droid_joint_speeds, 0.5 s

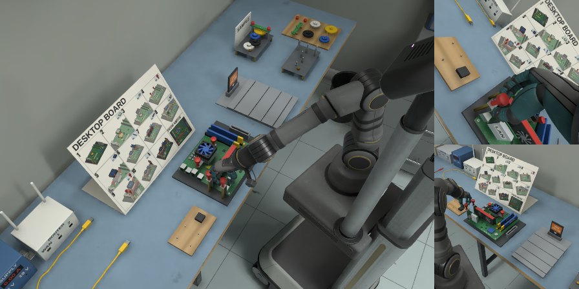R joints -32 4 31 120 -40 32 61, 292 354 121, -1 -2 -100, 85 52 -2, 25, tips 13 20 104, 20 58 105, 5 58 105. Torso joints 523. Base. Camera -177 807 1157, 45 -41 -79, -67 -74 0

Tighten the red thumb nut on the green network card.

[0.47, 0.11, 0.13, -0.11, 2.00, 0.11, -3.10, 0.69, 0.000, 0.000, 0.000, 0.000, 0.000, 0.000, 0.000, 0.000, 0.000, 0.000, 0.000, 0.000, 0.000]
